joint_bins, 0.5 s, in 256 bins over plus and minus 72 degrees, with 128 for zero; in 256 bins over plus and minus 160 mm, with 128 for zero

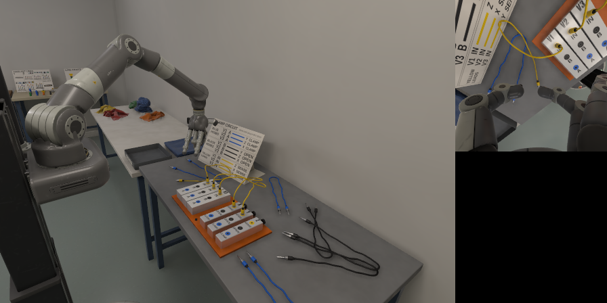R joints -39 56 -30 77 13 64 129, 676 233 1078, 0 0 -100, -80 -60 0, 24, tips 0 -25 158, 30 122 159, 0 22 160, -30 125 157. Torso joints 984. Base. Camera 21 -865 1619, 56 72 -41, 80 -60 3

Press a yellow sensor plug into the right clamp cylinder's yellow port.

125 126 128 132 129 126 129 41 128 128 128 128 128 128 128 128 128 128 128 128 128 128 128 128
